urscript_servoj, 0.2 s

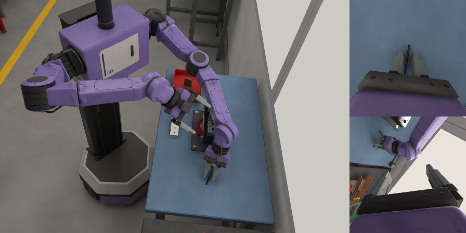R joints 124 38 70 102 -66 -48 79, 584 -18 1176, 52 53 -67, -16 83 53, 94. L joints 79 4 86 35 89 67 -64, 683 -3 877, 16 -44 -88, -94 -35 0, 26. Torso joints 773. Base. Camera 965 -596 1980, -42 49 -76, 71 70 7
servoj([2.1703, 0.6561, 1.2251, 1.7773, -1.1590, -0.8336, 1.3842]) # right
rq_move(0) # right
servoj([1.3770, 0.0681, 1.5030, 0.6116, 1.5599, 1.1679, -1.1126]) # left
rq_move(185) # left
set_torso([0.773])
set_base([0.000, 0.000, 0.0000])

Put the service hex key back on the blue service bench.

servoj([1.3915, 0.0794, 1.5014, 0.6340, 1.5573, 1.1771, -1.1001]) # left
